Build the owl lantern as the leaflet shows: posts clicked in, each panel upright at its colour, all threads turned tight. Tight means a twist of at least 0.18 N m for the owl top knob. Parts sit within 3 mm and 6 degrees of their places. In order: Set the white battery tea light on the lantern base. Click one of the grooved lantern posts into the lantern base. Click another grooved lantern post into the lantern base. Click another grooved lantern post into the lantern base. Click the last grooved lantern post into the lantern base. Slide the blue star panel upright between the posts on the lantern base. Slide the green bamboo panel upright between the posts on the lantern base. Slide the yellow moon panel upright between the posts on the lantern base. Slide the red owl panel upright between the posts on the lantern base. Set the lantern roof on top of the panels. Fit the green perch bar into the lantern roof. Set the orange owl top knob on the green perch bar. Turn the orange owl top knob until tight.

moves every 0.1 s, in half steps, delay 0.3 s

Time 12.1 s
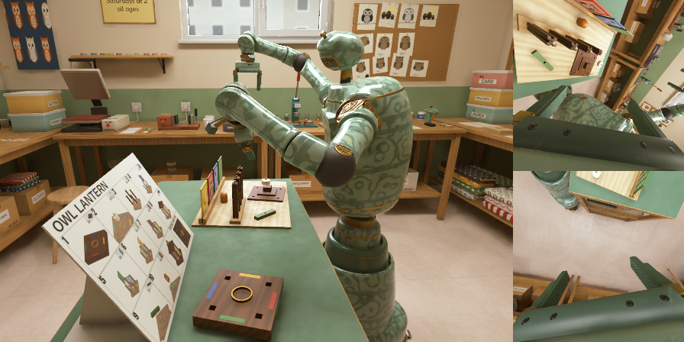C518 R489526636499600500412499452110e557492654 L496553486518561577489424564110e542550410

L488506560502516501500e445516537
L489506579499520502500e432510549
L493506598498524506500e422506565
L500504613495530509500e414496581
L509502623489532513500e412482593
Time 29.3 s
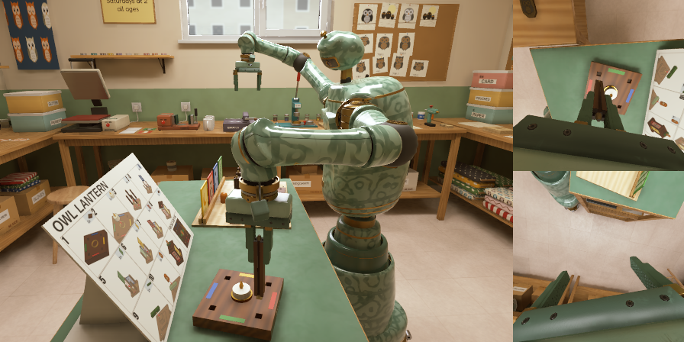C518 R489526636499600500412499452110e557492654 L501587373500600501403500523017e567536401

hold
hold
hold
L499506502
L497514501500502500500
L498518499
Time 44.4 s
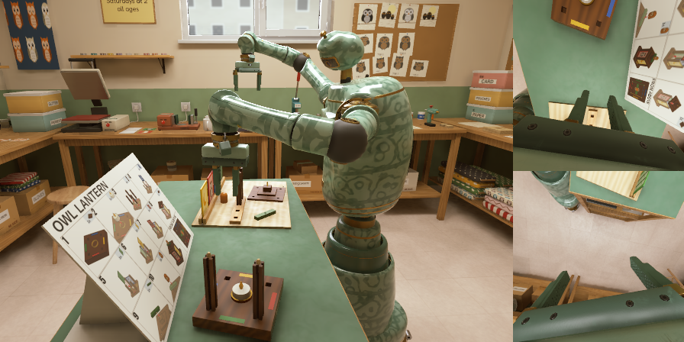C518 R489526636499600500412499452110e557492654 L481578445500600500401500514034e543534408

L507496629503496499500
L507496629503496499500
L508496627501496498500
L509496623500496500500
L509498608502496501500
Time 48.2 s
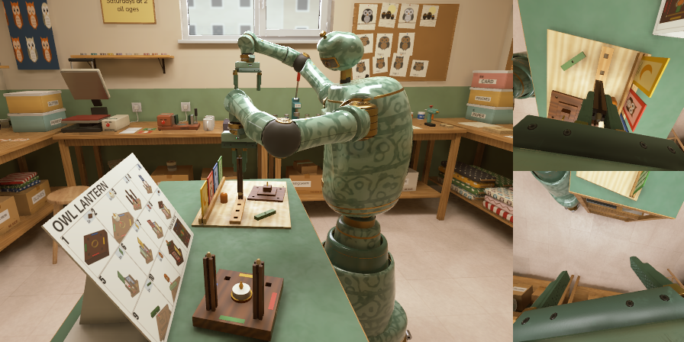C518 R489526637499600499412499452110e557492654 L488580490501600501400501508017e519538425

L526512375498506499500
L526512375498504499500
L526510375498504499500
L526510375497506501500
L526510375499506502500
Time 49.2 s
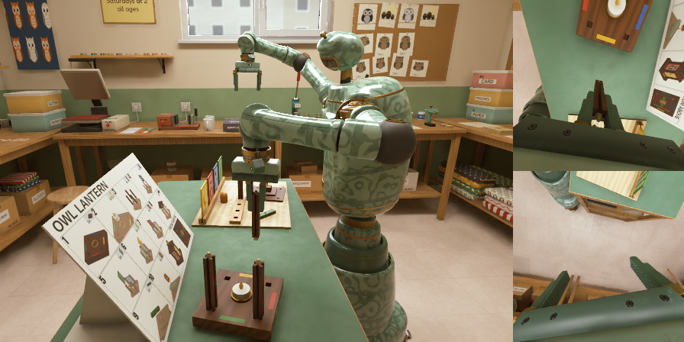C518 R489526636499600500412499452110e557492654 L501585422500600502402500519017e571534401

L517512415498504499500
L510520446
L505528474
L501518492
L501506498
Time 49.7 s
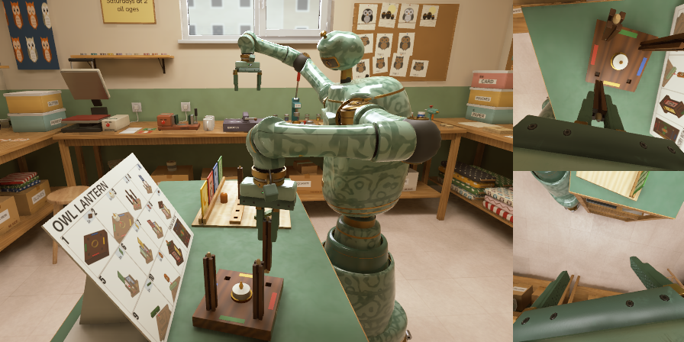C518 R489526636499600500412499452110e557492654 L506589397500600502403499523017e579533401

hold
hold
L501506498
L501512498
L501514498
L500516500
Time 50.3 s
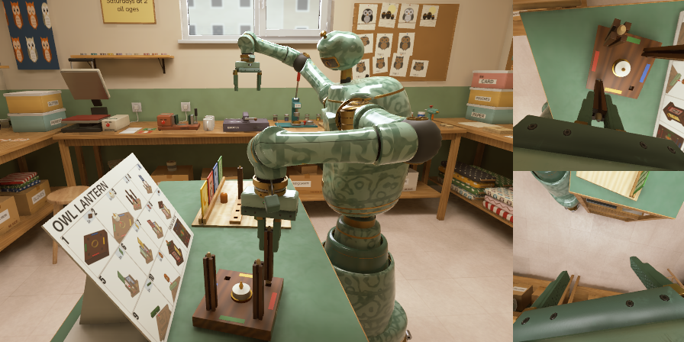C518 R489526636499600500412499452110e557492654 L506592395500600501403500523017e579534401

L500516500
L500514500
L500520500
L500524500
L500524500
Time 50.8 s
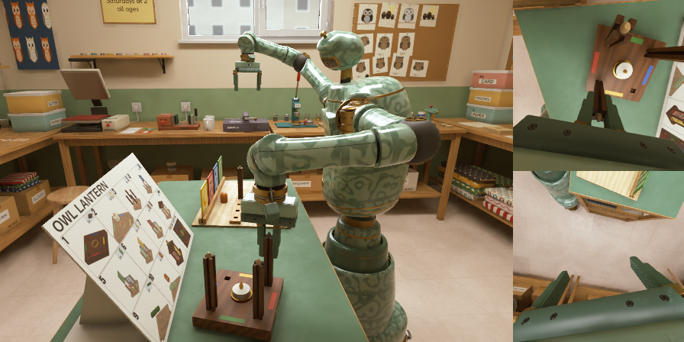C518 R490526637499600500412499452110e557492654 L506595395500600501403499523017e579534401

hold
L500518500
L500510500
L500504500
L500498500
L502496501
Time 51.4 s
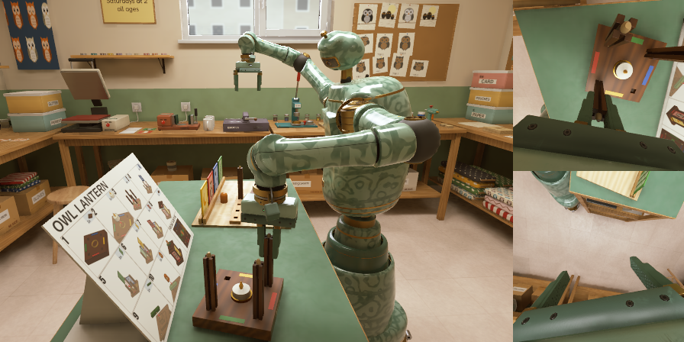C518 R490526637499600499412499452110e557492654 L506596395500600501403500523017e578534401

hold
hold
L500498500
L500500500500500500517
hold
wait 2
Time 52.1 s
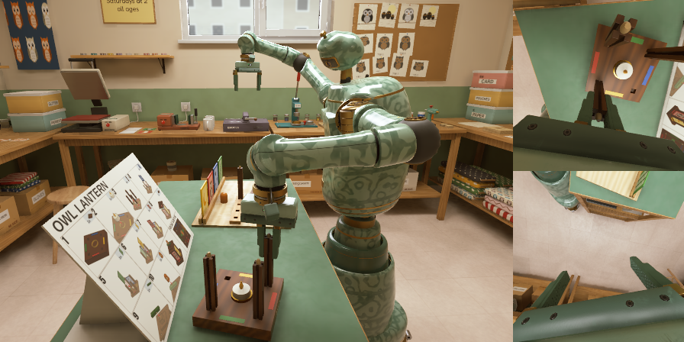C518 R489526636499600500412499452110e557492654 L506596395500600501403500523017e578534401

L502498501
L502484501
L500466500
L501444503
L501432509
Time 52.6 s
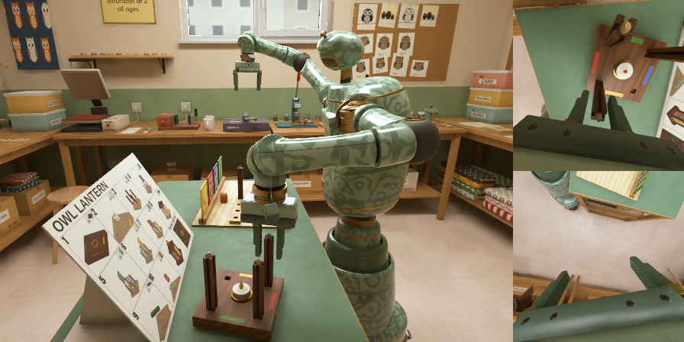C518 R489526636499600500412499452110e557492654 L506594395500600501403500523034e579533401

L497446531500498500500
L489468558
L483482585500496500500
L481490606
L481494619501496498500
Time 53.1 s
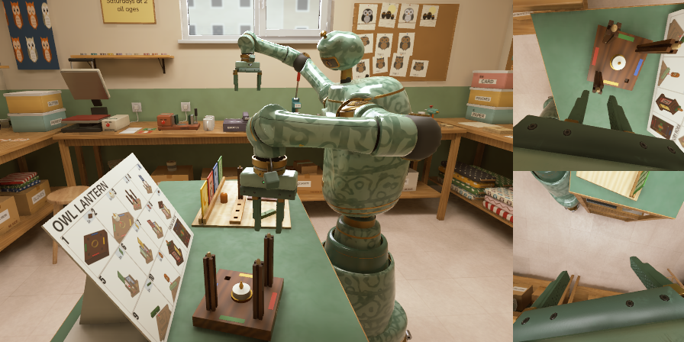C518 R490526636499600500412499452110e557492654 L505581402500600501403500523034e578532401

L480496623503494499500
L480496623502494501500
L480494621502496501500
L480494623502496501500
L480496623503494499500e404508528
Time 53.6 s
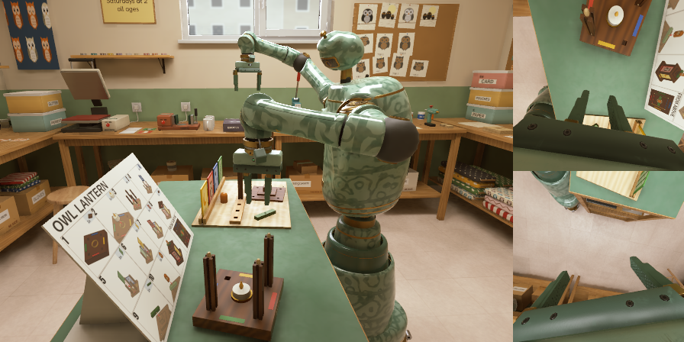C518 R489526636499600500412499452110e557492654 L500579433500600500402500518034e565534402

L480496623503494499500e400506537
L478494622502496501500e399504547
L480494623500496500500
L480494621500494500500
L480494621502494501500
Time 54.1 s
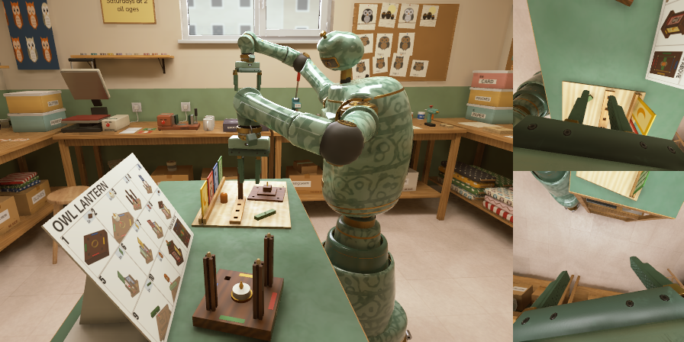C518 R489526636499600500412499452110e557492654 L494578467501600500401501513034e538537411

L480494623502496501500
L480494623502496501500
L481494619502496501500
L484496601502496501500
L488502579502496501500
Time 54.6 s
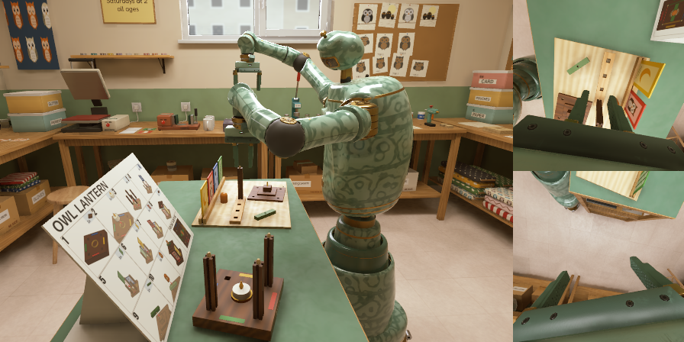C518 R489526636499600500412499452110e557492654 L489576500501600500400501508034e512538434

L491514548
L496524522
L499518508
hold
hold
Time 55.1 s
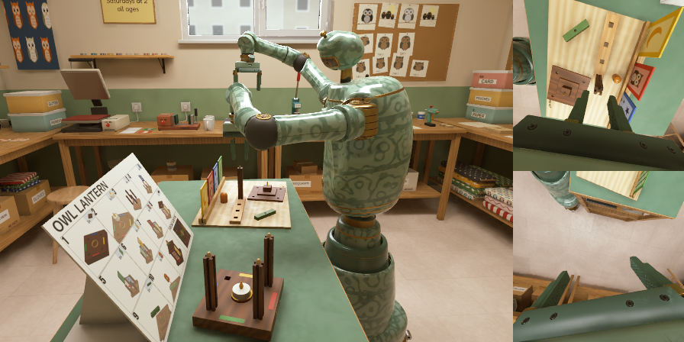C518 R489526637499600500412499452110e557492654 L486579519501600500400501506034e504540450

hold
L501510498
L501524498
L501538498
L500546500
L501550498
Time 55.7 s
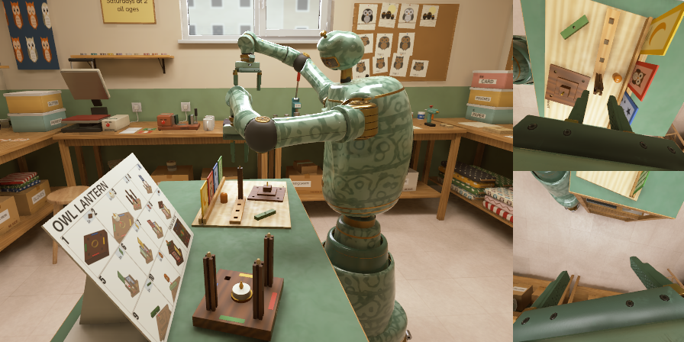C518 R489526637499600500412499452110e557492654 L486581519501600501400501506034e504542450

L501550498
L503540499
L502528501
L500514500500500500500
L500504500
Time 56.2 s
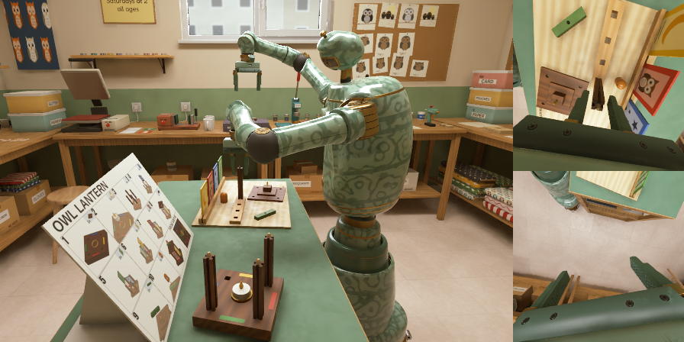C518 R489526636499600500412499452110e557492654 L486594519501600501400501506034e505550449

hold
L502498501500500500466
hold
hold
hold
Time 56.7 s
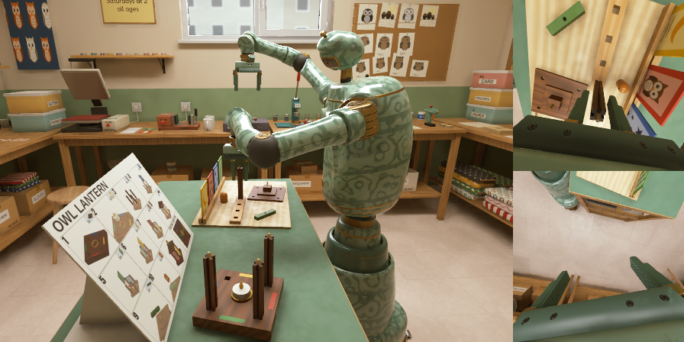C518 R489526636499600500412499452110e557492654 L486597519501600501400501506034e506551449

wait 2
L501482498
L501462498
L502442494
L501436485
L500454460500502500500
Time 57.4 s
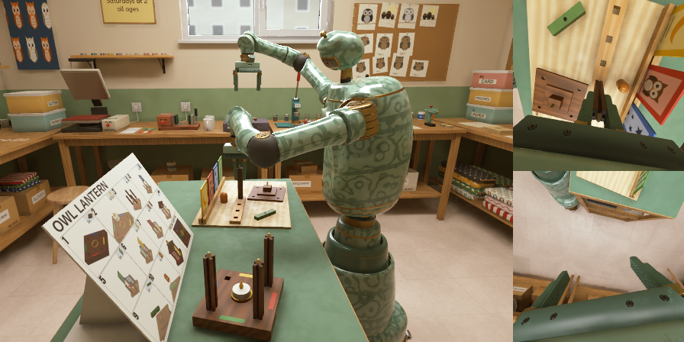C518 R489526636499600500412499452110e557492654 L486594519502600501400501506017e505549449

L501480430
L499494401500504500500
L498500382500506500500
L498504375498506499500
L500504374498506499500
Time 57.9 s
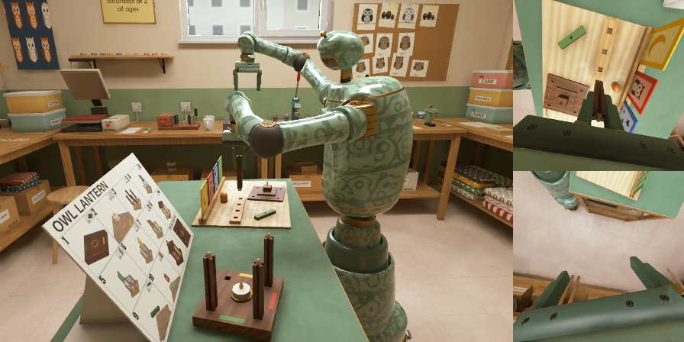C518 R489526637499600499412499452110e557492654 L486583507501600501400501507017e511542436

L498504373498506499500
L498504373500506500500
L498504373500504500500
L498502373498504499500
L498504373497506501500
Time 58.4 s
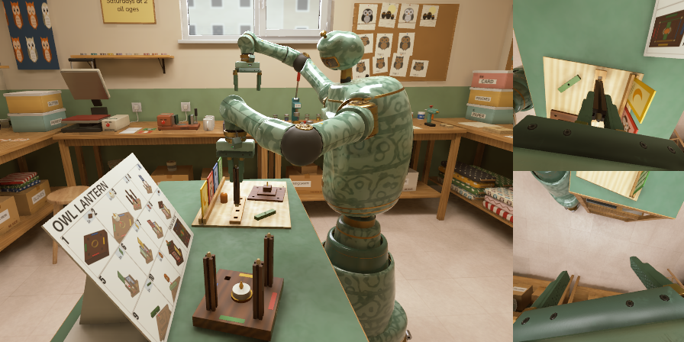C518 R489526636499600499412499452110e557492654 L485585473501600501401501513017e532539414

L498504375497506501500
L500504376498506499500
L498502375500506500500
L498502373499504502500
L498504375497504501500
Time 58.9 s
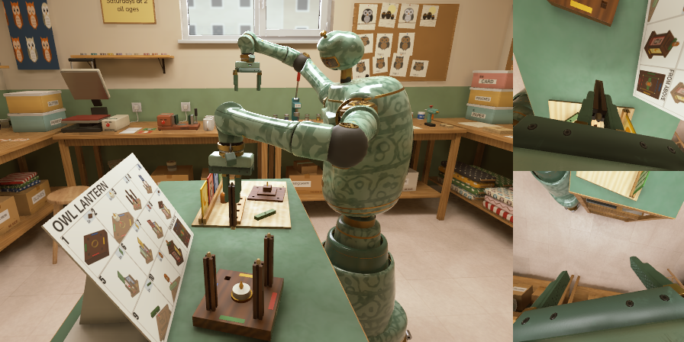C518 R489526636499600500412499452110e557492654 L484586438501600502402501518017e550537405

L498506392498504499500
L497508416498504499500
L498516448
L498524476
L498518493
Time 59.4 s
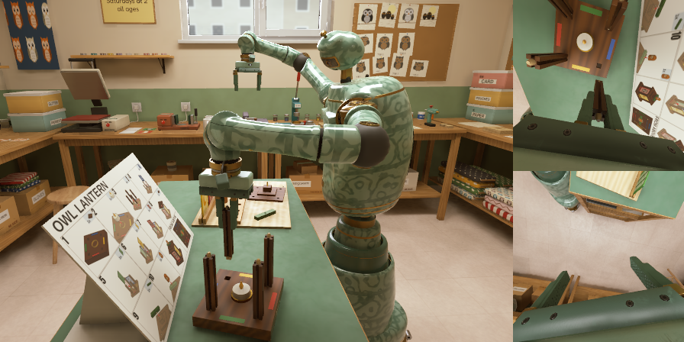C518 R489526636499600500412499452110e557492654 L483587406501600502403500522017e555536404

hold
L499498502
hold
hold
hold
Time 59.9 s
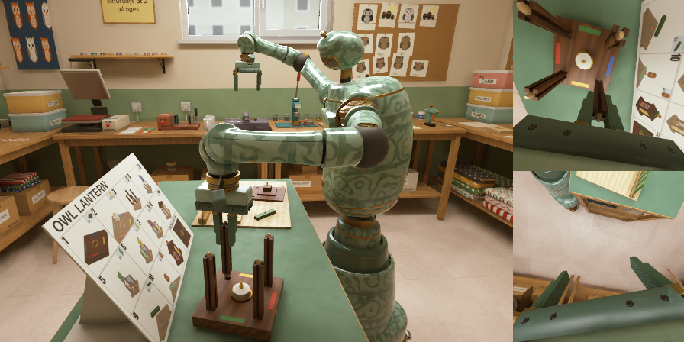C518 R489526636499600500412499452110e557492654 L483591400501600501403500523017e555537404

L502506501499502502500
L501514503
L502518501
L502518501
L500516500
L500516500
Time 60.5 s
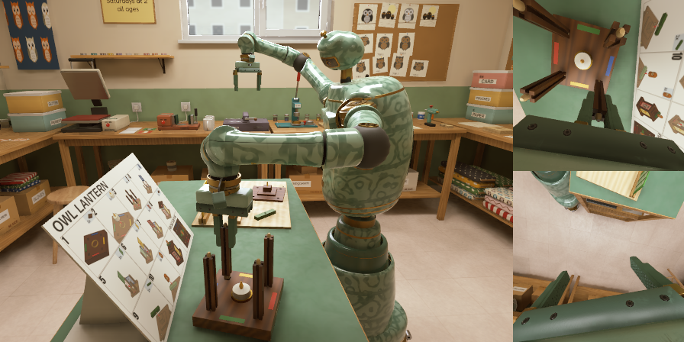C518 R489526636499600500412499452110e557492654 L483594401500600501403500524017e556537403

L500516500
L500520500
L500520500
hold
L501514498
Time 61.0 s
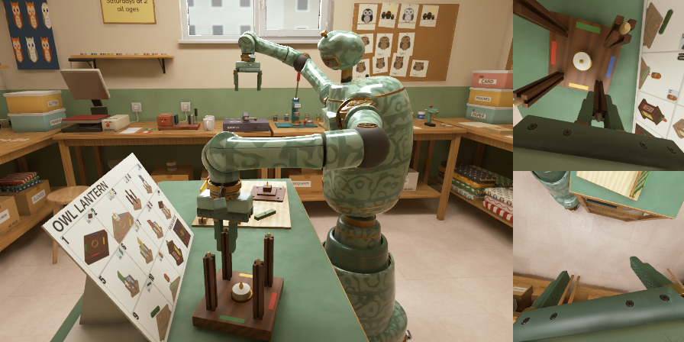C518 R490526637499600499412499452110e557492654 L483596401500600501403500524017e555538404

L501506498
L500500500
L500494500
hold
hold
L502494501
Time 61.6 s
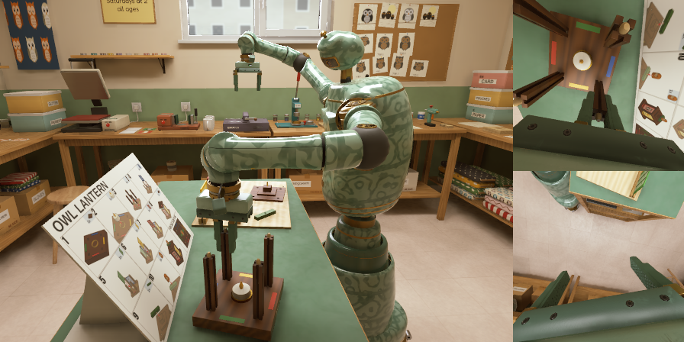C518 R489526636499600500412499452110e557492654 L483596401500600501403500524017e556538404

hold
hold
L500498500
L500500500500500500517
hold
hold
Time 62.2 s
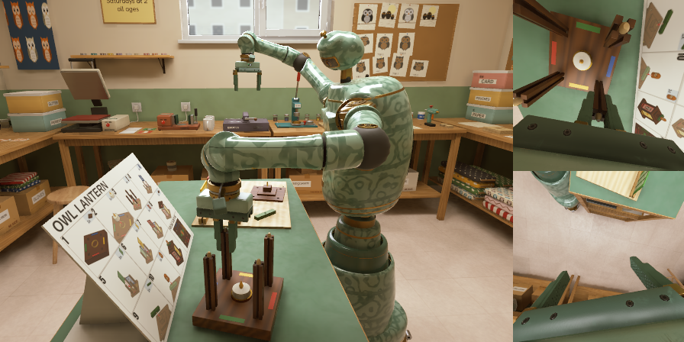C518 R489526636499600500412499452110e557492654 L483595401500600501403499524017e556537403

hold
L502498501
L502484501
L502464501
L501434503
L500412513
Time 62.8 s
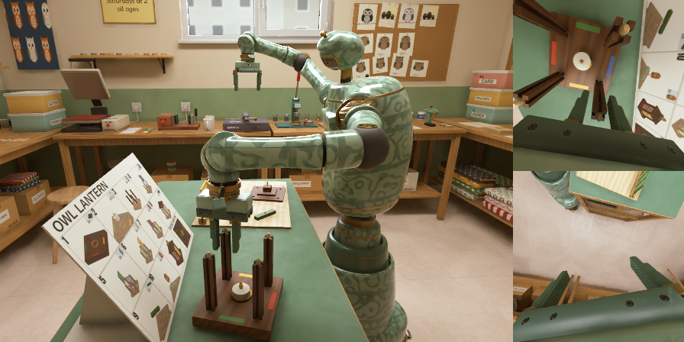C518 R489526636499600500412499452110e557492654 L483595401500600502403500524034e556537403

L493414542500498500500
L488430572
L485462597501496498500
L481490613501494498500e463498512
L481506619
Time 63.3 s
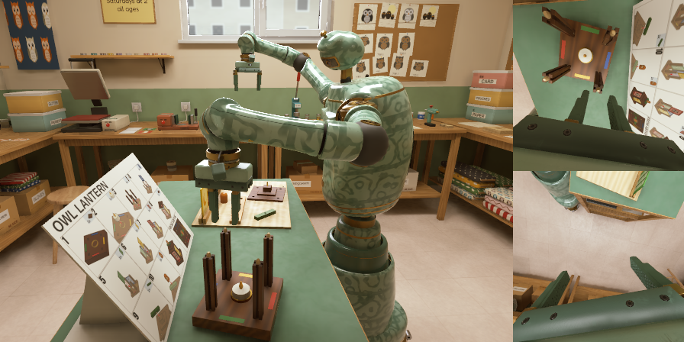C518 R490526636499600500412499452110e557492654 L482576407499600501403499523034e553535404

L481508619500496500488
L480508621500496500500
L480508621500496500500
L481508619502496501500
L481508619502496501500
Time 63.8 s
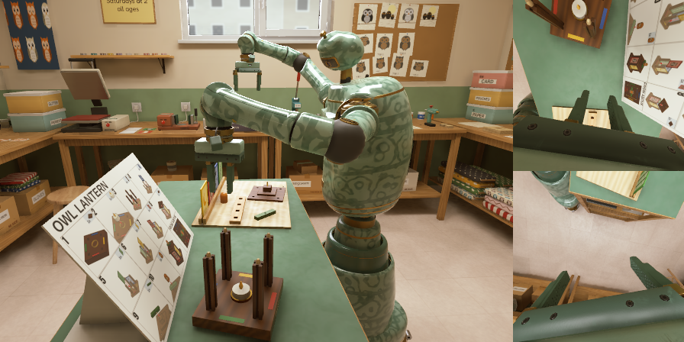C518 R489526636499600500412499452110e557492654 L476574441500600500402500519022e540536410

L481508619503496499500
L481508619503494499500
L481508619
L482508617499496502500
L482508617500496500500
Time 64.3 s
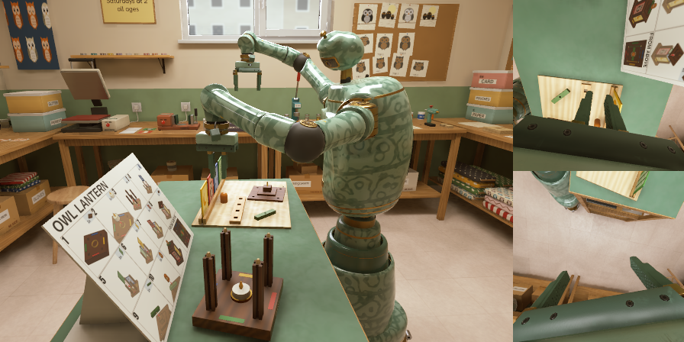C518 R489526636499600500412499452110e557492654 L472576471501600501401501515022e521539424

L482506617502496501500e446494587
L482506617502496501500e454490589
L480506616501496503500
L479508618501496503500
L480508614500496500500
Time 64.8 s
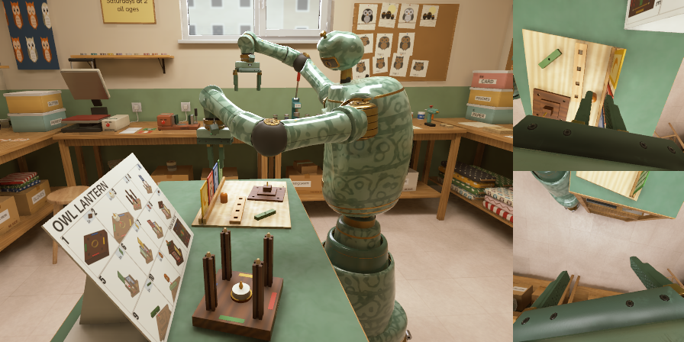C518 R489526636499600500412499452110e557492654 L467579504502600500401501511022e505539448

L485508597500496500500
L487510574e491492569
L492518544501498503500
L495524519
L498516506502500501500
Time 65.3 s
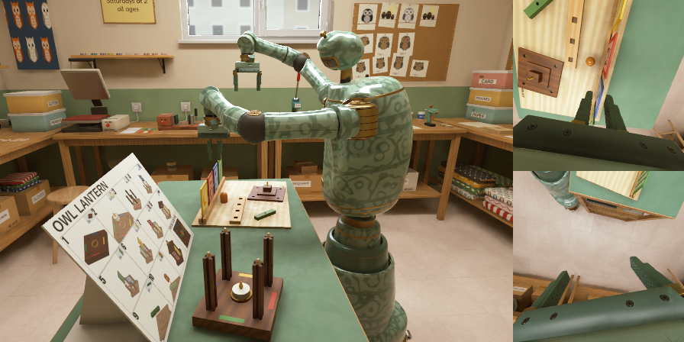C518 R489526637499600500412499452110e557492654 L462582535502600500400502507022e498538474

L500504500
hold
hold
hold
hold
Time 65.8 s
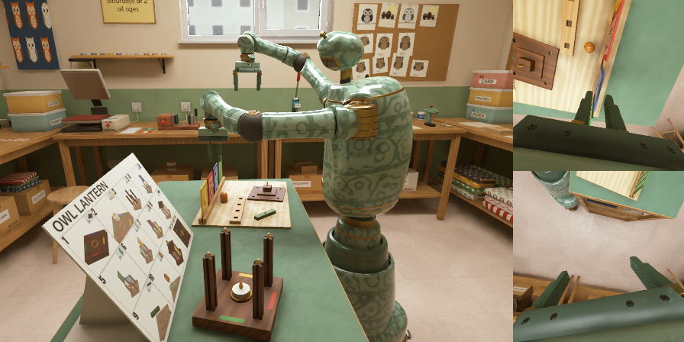C518 R489526637499600500412499452110e557492654 L461585538502600500400501506022e498540476

L501500498
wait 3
L500514500
L500530500
L500546500
L500552500
L500546500
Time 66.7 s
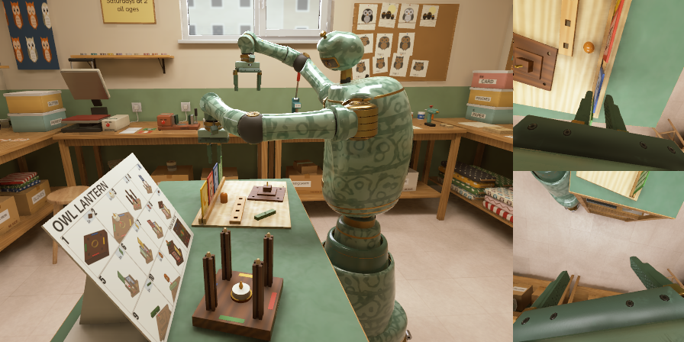C518 R489526637499600500412499452110e557492654 L461589538502600500400502506022e498542476

L500536500500500500500
L502520501
hold
hold
L501498498500500500478
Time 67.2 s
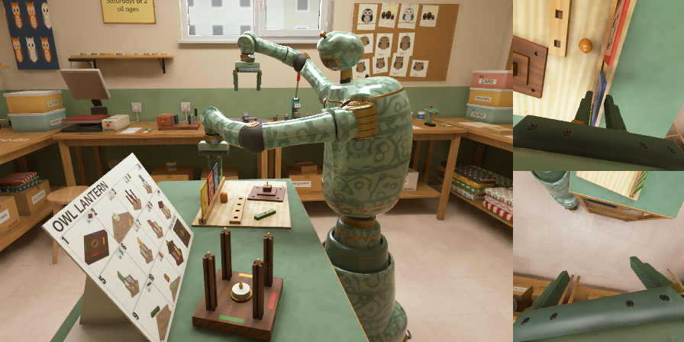C518 R489526637499600500412499452110e557492654 L461600538502600500400502506022e499549477

hold
hold
hold
hold
hold
L502482501
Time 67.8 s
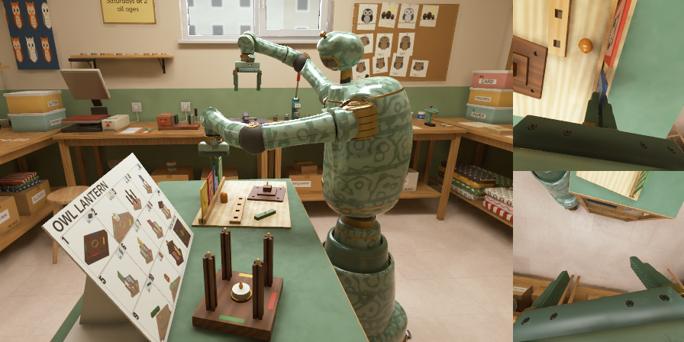C518 R489526637499600500412499452110e557492654 L461600538502600500400502506003e499549477

L502460501
L502428501
L503400499
L503388499
L503392497
L504414484
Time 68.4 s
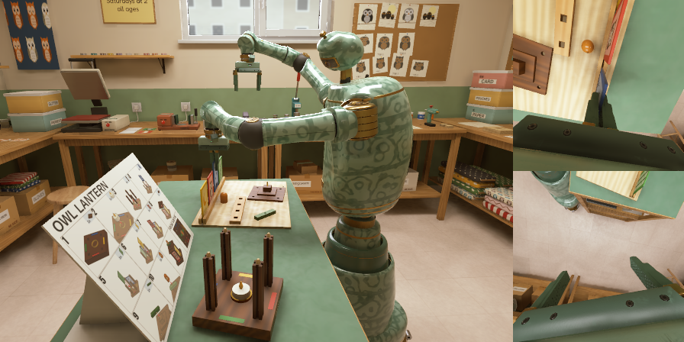C518 R489526637499600500412499452110e557492654 L461585538502600500400502506003e498539476

L507440464
L510468433500502500500
L514486407500504500500
L514494388500504500500
L516494378500504500500
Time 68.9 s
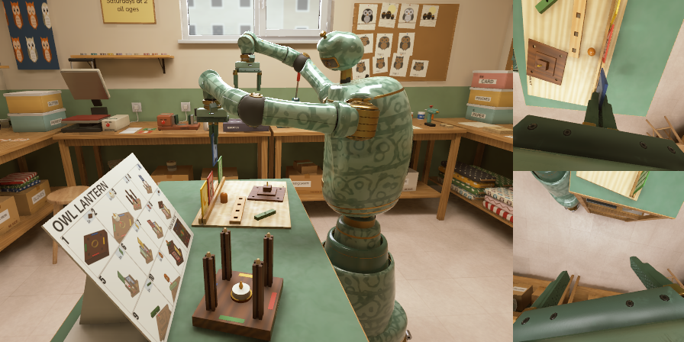C518 R489526637499600499412499452110e557492654 L462565532501600500400501506003e499526470

L519494375499504497500e539506397
L519494375499504497500
L517494374498504499500
L517494374498506499500
L519494375
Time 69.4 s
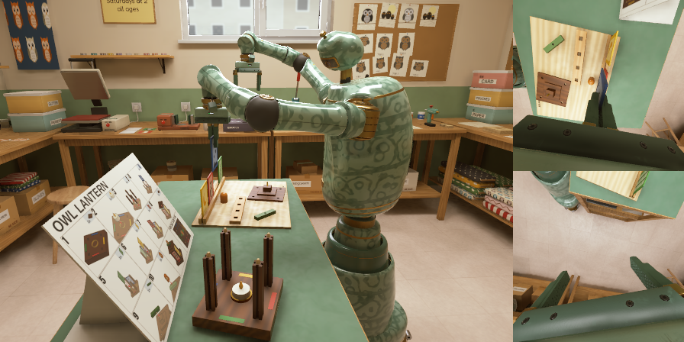C518 R489526636499600499412499452110e557492654 L466563501501600501401501510003e508527441

L519494375500504500500
L517494374500504500500
L517494374498504499500
L517494374498504499500
L517494376498504499500
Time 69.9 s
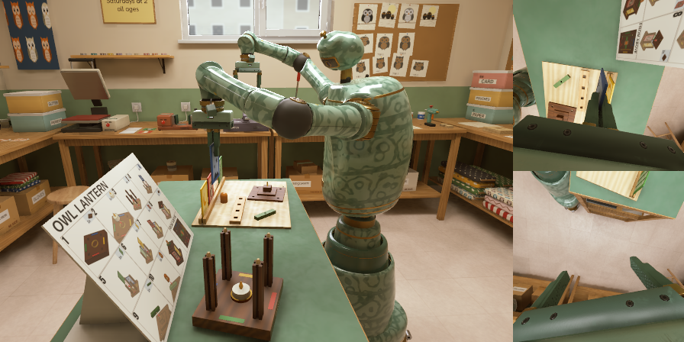C518 R489526636499600499412499452110e557492654 L470561467501600501401501515003e526526420

L517494376498504499500
L517494374497504501500
L517494374497504501500
L517494374498506499500
L517494374
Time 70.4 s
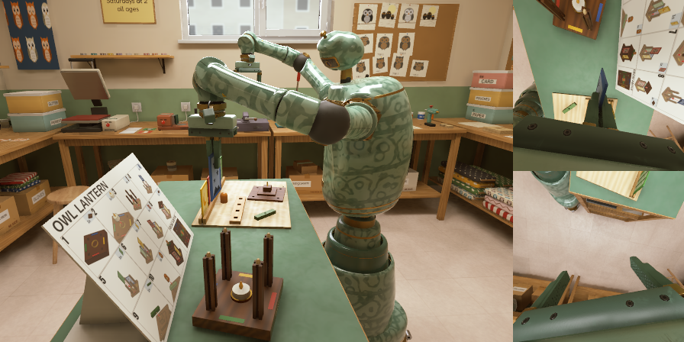C518 R489526636499600500412499452110e557492654 L474560432501600501402501518003e541527410

L516494378497504501500
L514496394497504501500
L513500415
L508512445
L504522474
